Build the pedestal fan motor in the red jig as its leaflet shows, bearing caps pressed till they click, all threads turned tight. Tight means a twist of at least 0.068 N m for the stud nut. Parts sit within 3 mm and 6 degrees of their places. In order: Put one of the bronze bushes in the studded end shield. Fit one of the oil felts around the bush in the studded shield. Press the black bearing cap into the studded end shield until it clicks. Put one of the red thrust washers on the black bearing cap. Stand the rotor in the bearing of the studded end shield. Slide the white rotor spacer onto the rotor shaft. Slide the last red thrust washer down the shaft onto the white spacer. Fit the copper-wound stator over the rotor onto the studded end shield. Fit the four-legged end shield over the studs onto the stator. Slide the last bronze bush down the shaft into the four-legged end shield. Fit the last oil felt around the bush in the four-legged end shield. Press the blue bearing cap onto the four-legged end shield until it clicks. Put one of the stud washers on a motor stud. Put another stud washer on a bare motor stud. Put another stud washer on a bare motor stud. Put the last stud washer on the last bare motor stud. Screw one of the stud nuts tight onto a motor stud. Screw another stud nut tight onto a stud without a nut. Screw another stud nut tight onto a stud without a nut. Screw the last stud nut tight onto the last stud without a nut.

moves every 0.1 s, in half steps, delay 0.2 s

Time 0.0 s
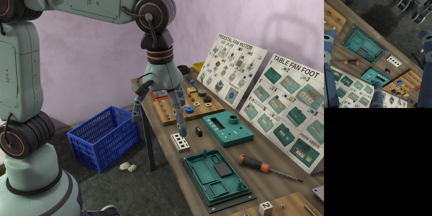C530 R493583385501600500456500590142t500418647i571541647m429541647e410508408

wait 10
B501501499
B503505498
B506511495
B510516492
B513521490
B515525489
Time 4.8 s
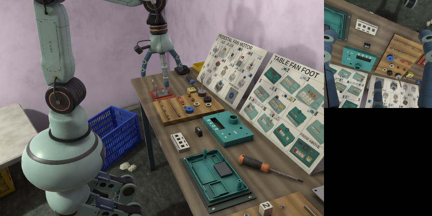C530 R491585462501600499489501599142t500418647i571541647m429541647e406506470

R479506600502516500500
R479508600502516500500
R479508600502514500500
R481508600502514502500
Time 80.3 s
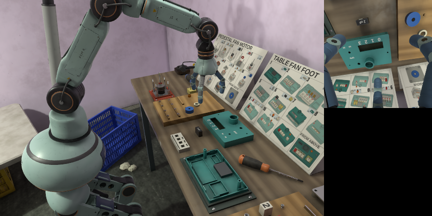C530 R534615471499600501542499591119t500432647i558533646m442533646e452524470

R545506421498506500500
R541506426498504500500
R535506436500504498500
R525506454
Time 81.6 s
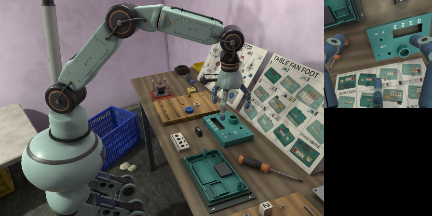C530 R548617446500600501547499588119t500432647i558533646m442533646e464535460

B504492500
B506488500
B508485500
B509482500
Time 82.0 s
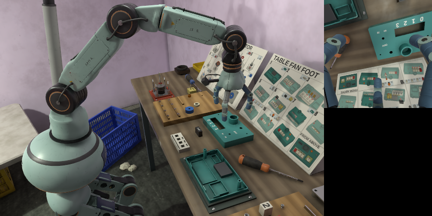C530 R550617444500600501547499588119t500432647i558533646m442533646e466535458

B510479500
B512476500
B513473500
B514471500
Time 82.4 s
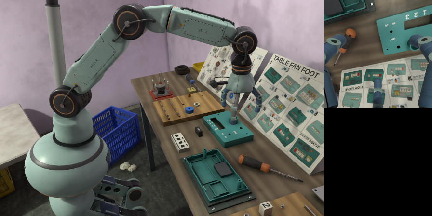C530 R557616436500600501547499588119t500432647i558533646m442533646e474535449

B515468501
B516467501
B517465500
B518464500
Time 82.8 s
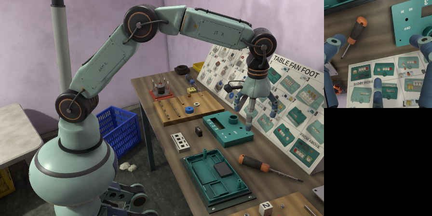C530 R567617425500600501547499588119t500432647i558533646m442533646e484535438

B518463500
B519462500
B519462500
B519461500
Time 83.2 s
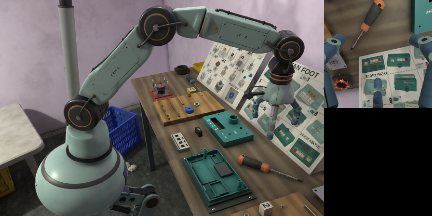C530 R580617411500600501547499588119t500432647i558533646m442533646e496535425

B518462500
B519462501
B519463501
B518464500
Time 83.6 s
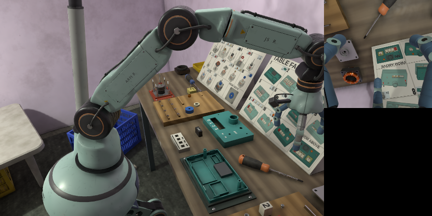C530 R591617399500600501547499588119t500432647i558533646m442533646e506535415

B517465500
B516467500
B515469500
B514471500
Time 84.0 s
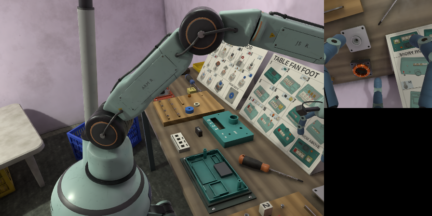C530 R605617385500600501547499588119t500432647i558533646m442533646e521535399

B512474500
B511477500
B510479500
B509482500
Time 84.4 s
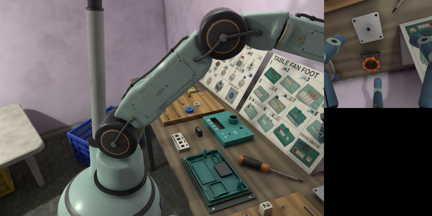C530 R613617377500600501547499588119t500432647i558533646m442533646e528535391

B507486500
B506489500
B504492500
B502495500
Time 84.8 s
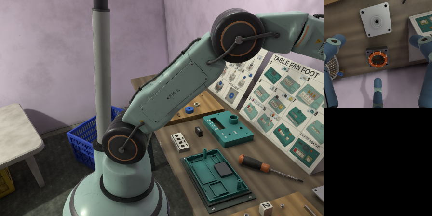C530 R618617370500600501547499588119t500432647i558533646m442533646e535535384

hold
hold
hold
hold
